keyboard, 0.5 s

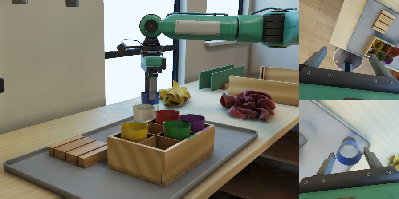R 6 238 1071, 0 100 0, -16 0 99, 74. L -151 -24 542, 0 100 0, 38 0 92, 110. Base. Camera 331, 0 23 97, 100 -1 0

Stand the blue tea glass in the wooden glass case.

R> a1 r1 s1 x21
